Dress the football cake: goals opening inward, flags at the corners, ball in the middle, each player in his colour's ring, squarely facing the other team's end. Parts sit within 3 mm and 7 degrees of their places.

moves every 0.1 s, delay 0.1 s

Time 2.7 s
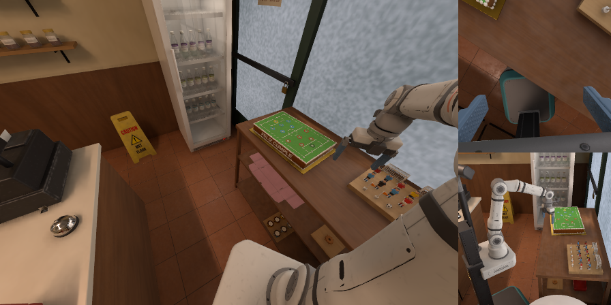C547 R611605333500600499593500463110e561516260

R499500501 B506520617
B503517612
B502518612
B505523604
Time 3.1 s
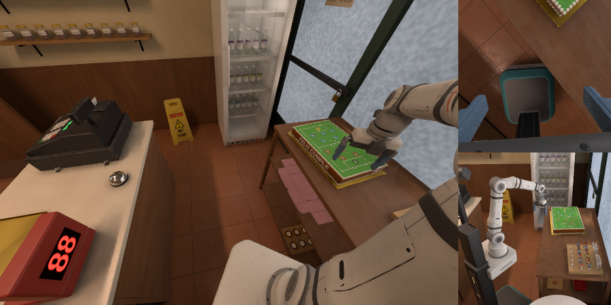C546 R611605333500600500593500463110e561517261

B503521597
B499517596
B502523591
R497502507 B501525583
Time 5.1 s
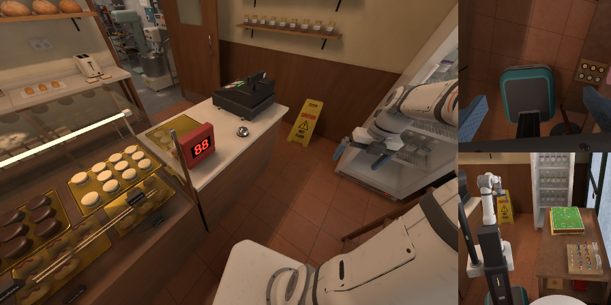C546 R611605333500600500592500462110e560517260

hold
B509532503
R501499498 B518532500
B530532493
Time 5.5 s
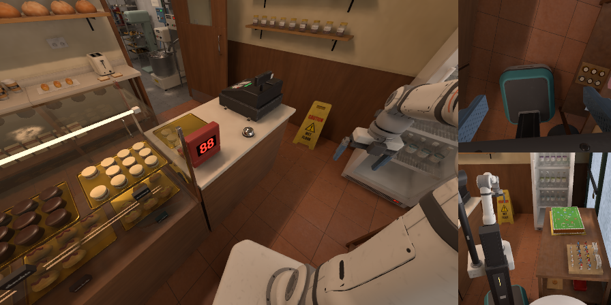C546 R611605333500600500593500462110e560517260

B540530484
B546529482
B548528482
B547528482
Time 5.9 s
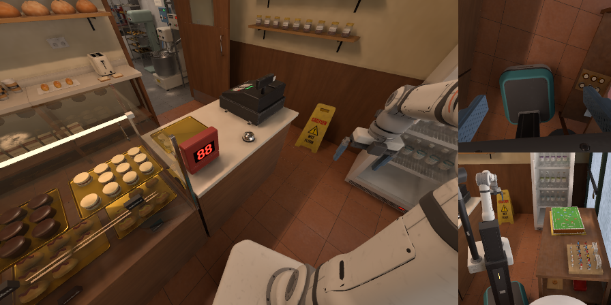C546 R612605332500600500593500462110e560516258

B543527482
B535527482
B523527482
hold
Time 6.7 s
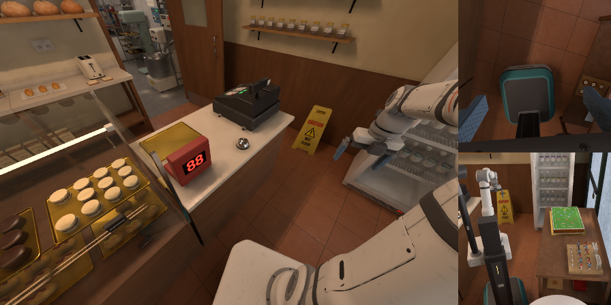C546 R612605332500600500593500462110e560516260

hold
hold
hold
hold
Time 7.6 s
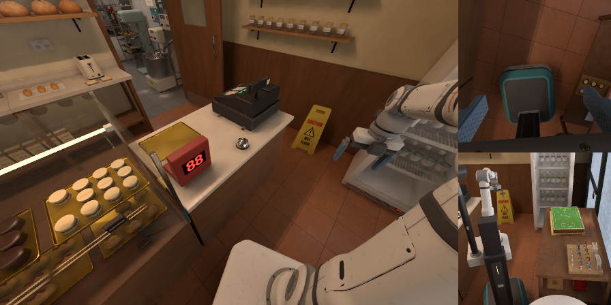C546 R612605332500600500593500462110e561516260

R503502502 B518500434
B520499415
R501499499 B521498401
B522497390
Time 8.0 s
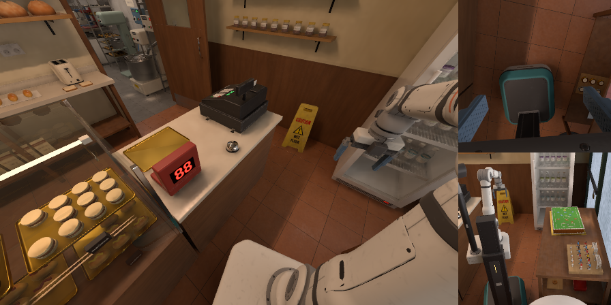C546 R612605332500600500593500462110e561516260

R501500499500501500500 B521496387
B521494388
B519493398
B516492413
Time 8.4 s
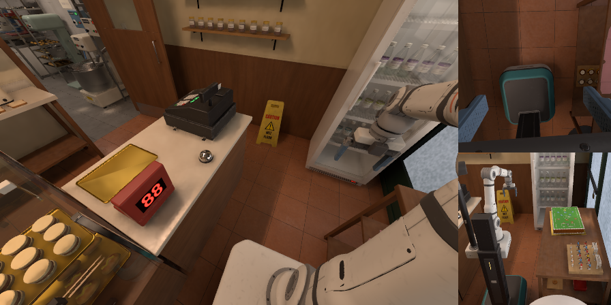C546 R612605332500600500592499461110e561516260

B513490431
R500500500 B510488457
R500501502500499500500 B504488479
B501487488
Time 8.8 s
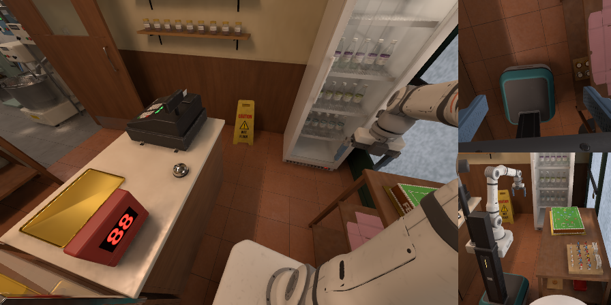C547 R612606332500600500592500461110e560517260

B501486485
B503486474
B505486463
B507486452
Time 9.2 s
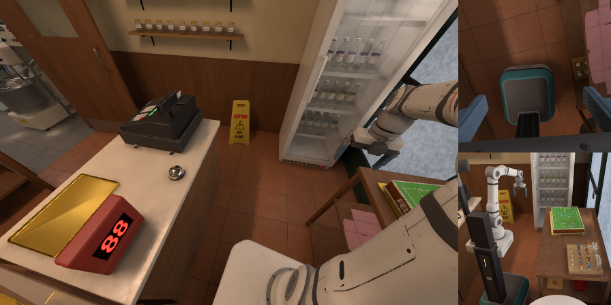C546 R612605332500600500593500462110e560516260

B508486444
B509485434
B511485425
R501500499 B513484418
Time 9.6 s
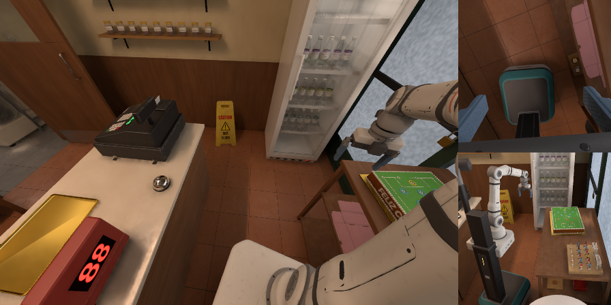C546 R612605332500600500593500462110e560516260

B514484415
B514485411
B516482408
B517481407
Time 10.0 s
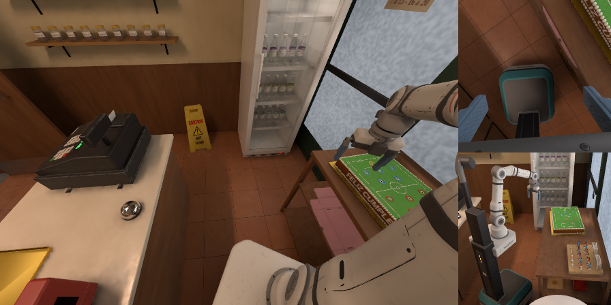C546 R612605332501600500593499462110e561516260

B515484406
B515481406
B517477414
B514480415
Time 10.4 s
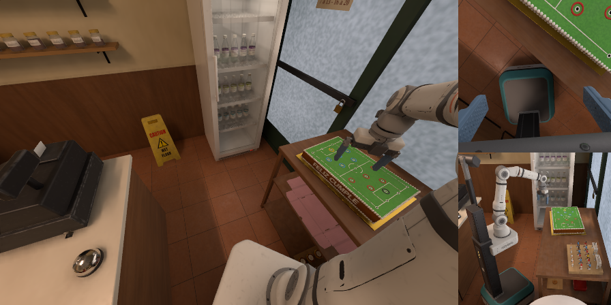C546 R613604332501600500592499462110e563516261

B511480415
B514474430
B511474433
B507476435
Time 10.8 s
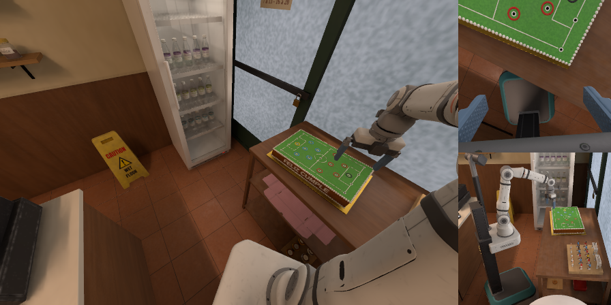C546 R612605332501600500592499462110e561516260

B508472446
B507469456
B504471460
B503470466
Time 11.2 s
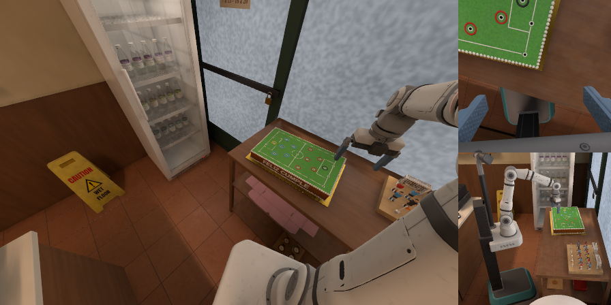C547 R612606332500600500593500462110e559517259

R499499500 B502467480
B500468489
hold
hold
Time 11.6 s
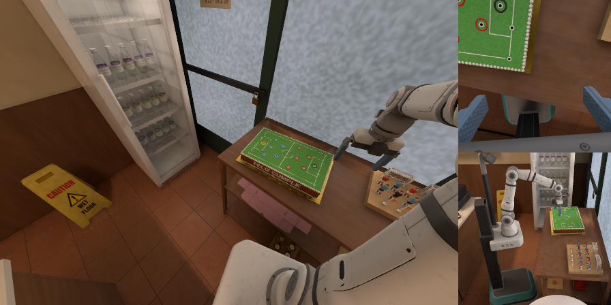C547 R612606332500600500593500462110e560517260

R500500500
hold
hold
hold
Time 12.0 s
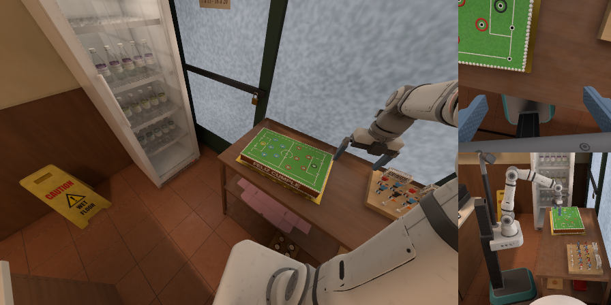C546 R612605332500600500593500462110e560516260

hold
hold
B500500500
B502500494
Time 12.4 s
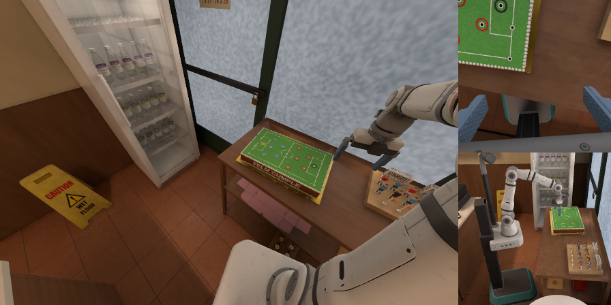C546 R612605332500600500593500462110e560516260

B505500480
B509499458
R501499499 B515498441
R502501500 B519498429
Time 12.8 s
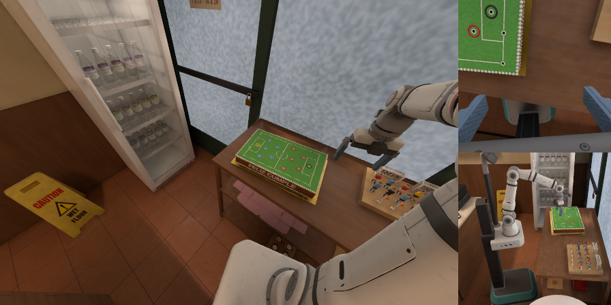C546 R612605332501600500592499462110e560516260

R502501500 B521498421
B521497420
B520496426
B514496439
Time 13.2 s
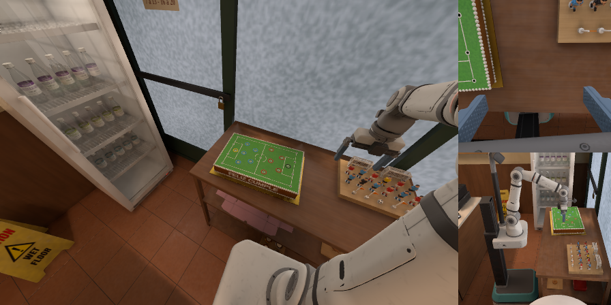C546 R612605332500600500593500462110e559517259

B509495460
hold
R499500500
R497499500
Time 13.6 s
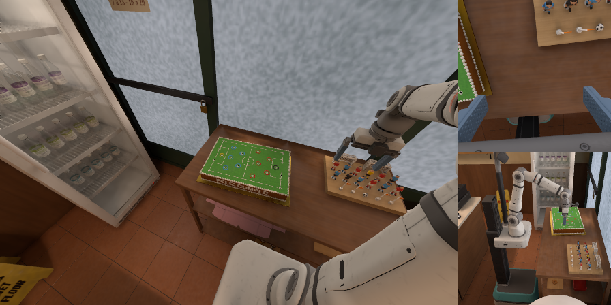C547 R612606332500600500593500462110e560516260

R498499500
hold
hold
hold
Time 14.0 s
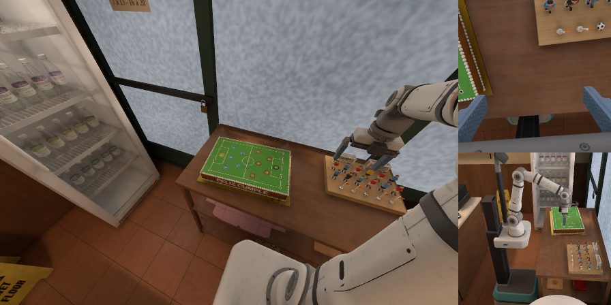C546 R612605332500600500593500462110e560516260

R504500503500503500460 B500500500
R511500508500507499460
R522500515499513498460
R531501521499519497460
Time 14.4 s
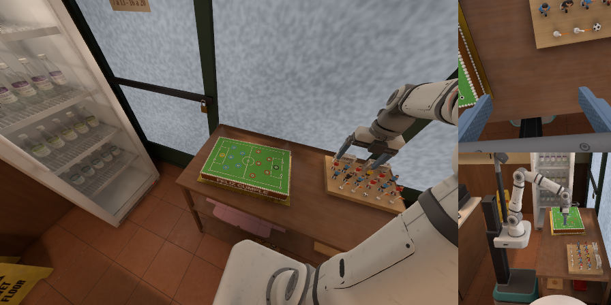C546 R615605334501600500590499456094e562517262

R542502527499525496460
R550504530500530495466
R555507531501532494500
R556510530501532494500
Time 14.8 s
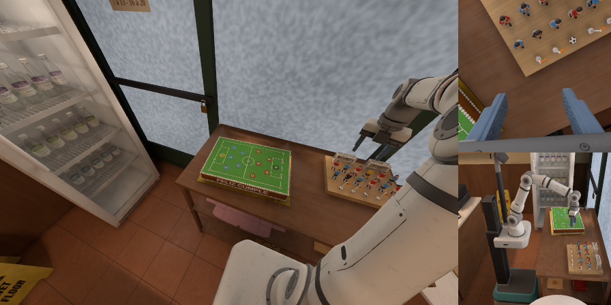C546 R632606345506600497568494427058e572522274

R558515529501532494500
R560521527502533493500
R561529525503532493500
R562535524504532493500
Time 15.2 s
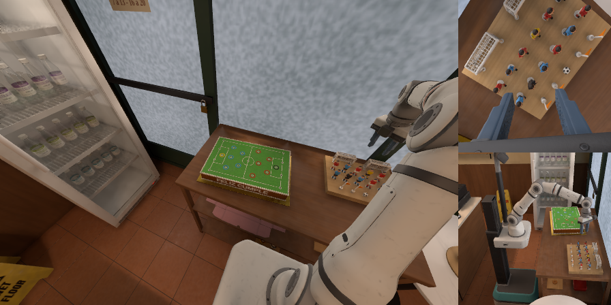C546 R656613357513599494528491404047e587534289

R563544522504531493500
R562551520504531493500
R554552516504527493500
R544548512503522494500
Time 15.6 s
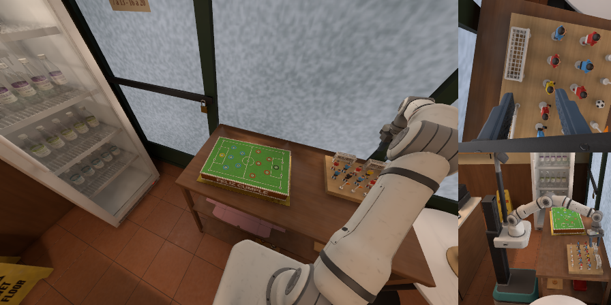C546 R680632365519598492484495401047e604556302

R531536507502514495500
R520524505502509497500
R509510502
R503503500
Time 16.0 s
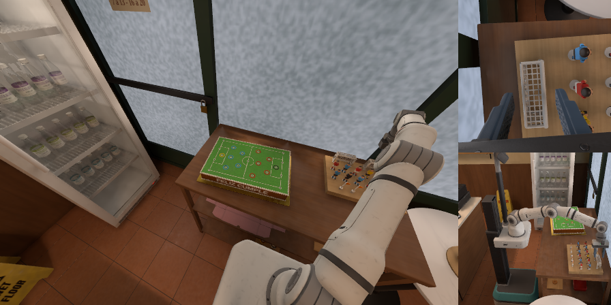C546 R692645368522597491465499406047e613575308

hold
hold
R501506499
R502512499
R501519499
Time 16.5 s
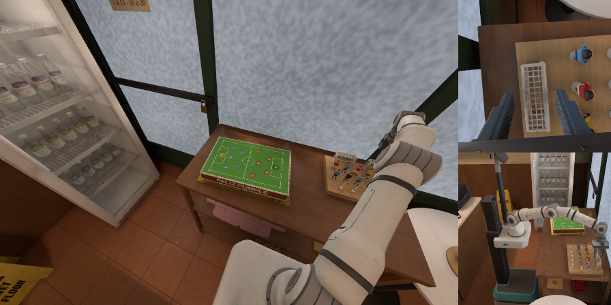C546 R692646368522597491465499406047e614576308

R501520499
R500516499
R500510500500500500481
hold
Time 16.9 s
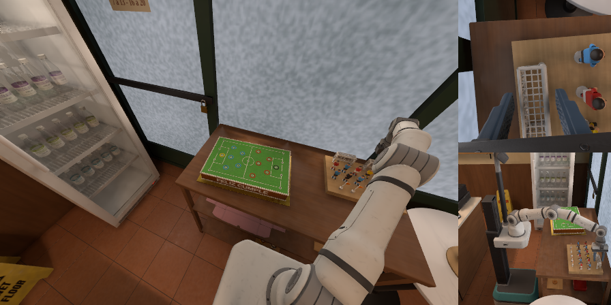C546 R693653368522597491465499406047e615578308

hold
hold
R500499499
R500492499
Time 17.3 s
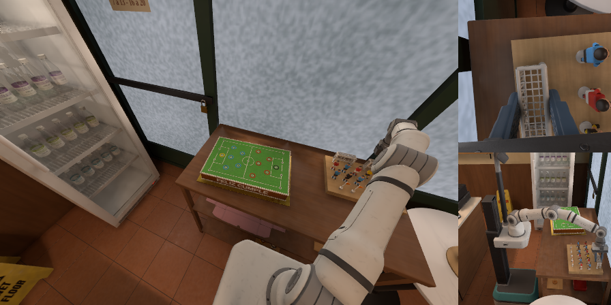C546 R693655368522597491465499406031e615579309

R500482500
R499465500
R497451500
R492443500
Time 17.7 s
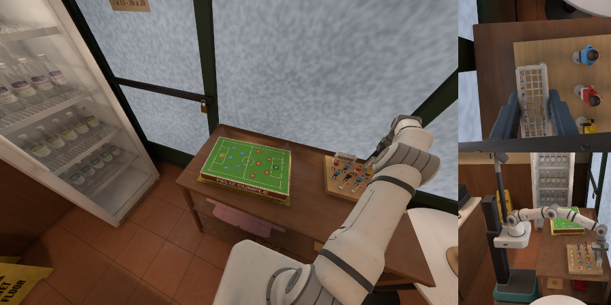C546 R693648368522597491465499406031e614577308

R483445501
R466460503500498500500
R450476505500495500500
R437489506500493500500
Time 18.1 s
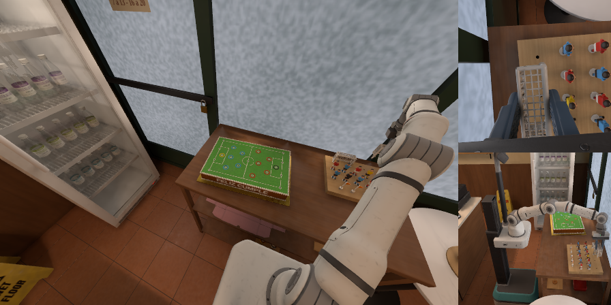C546 R686627368522597491466500406031e608565306

R432496507500491500500
R430501508500488500500
R429502508500486501500
R429503507500484501500
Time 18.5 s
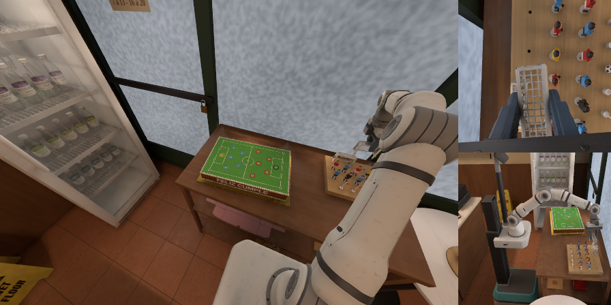C546 R659625371524597495479500402031e591546301

R430503507500482501500
R430503508500482501500
R430503508500482501500
R430503508500482500500
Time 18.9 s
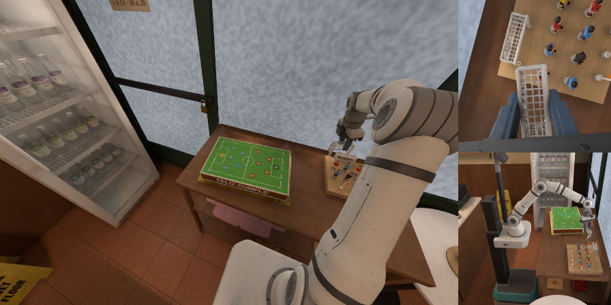C546 R631626375525597500502500400031e576535297

R430503508500482500500
R429503508500482501500
R429503508500482501500
R430503508500482501500
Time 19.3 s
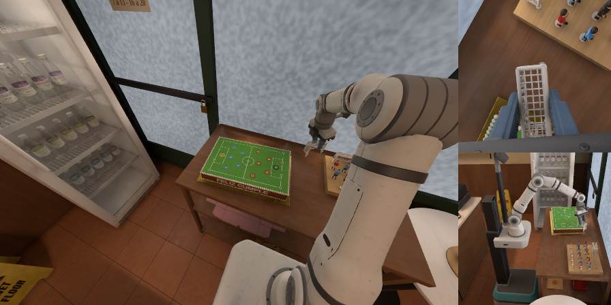C546 R602627378524597507528500404031e564529293

R430503508500481500500
R429503508500481500500
R429503508500482501500
R429504507500482501500
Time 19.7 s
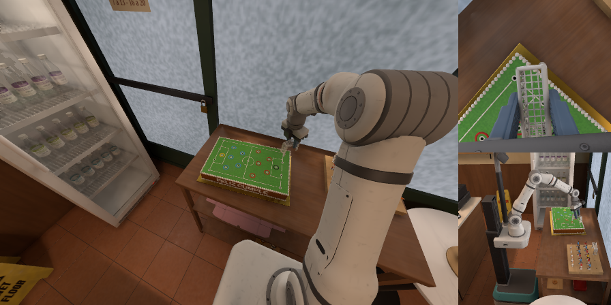C546 R573628381522597513552500414031e553527292

R430504508500482501500
R429504508500482500500
R429503508500482501500
R429504508500482501500
